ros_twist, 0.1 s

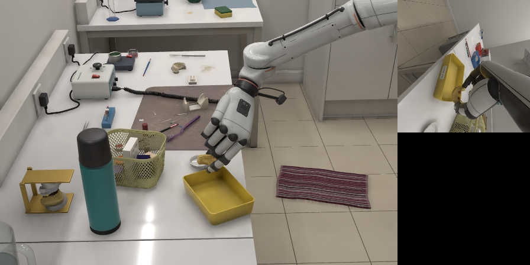R 845 -107 92, 58 -1 -81, 1 100 0, 31, tips 21 30 177, 21 100 178, 9 64 90, -14 60 80, -31 60 72. Camera 867 1043 851, 1 -86 -51, -100 0 -2

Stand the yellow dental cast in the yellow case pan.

twist: {linear: {x: 0.000, y: 0.206, z: -0.006}, angular: {x: 0.00, y: -0.04, z: 0.73}}
gripper: {position: 0.016}
thumb: {thumb_x: 0.000, thumb_y: 0.000, thumb_z: 0.000}
index: {index_x: 0.000, index_y: 0.000, index_z: 0.000}
middle: {middle_x: 0.000, middle_y: 0.000, middle_z: 0.000}
ring: {ring_x: 0.000, ring_y: 0.000, ring_z: 0.000}
little: {little_x: 0.000, little_y: 0.000, little_z: 0.000}
